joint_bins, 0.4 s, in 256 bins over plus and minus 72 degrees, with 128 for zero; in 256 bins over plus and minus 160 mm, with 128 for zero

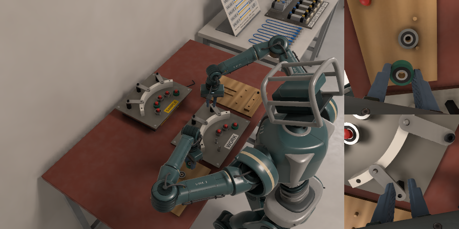R joints 119 17 -125 90 -60 68 105, 483 -78 91, 1 -1 -100, 72 69 0, 21. L joints 106 67 -106 135 -87 85 -32, 322 241 66, 0 1 -100, 99 -15 0, 33. Torso joints 382. Base. Camera -215 813 1239, 51 -45 -74, -69 -72 -3

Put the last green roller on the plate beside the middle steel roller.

127 153 130 146 113 132 49 55 125 92 133 120 132 122 154 0 129 128 128 128
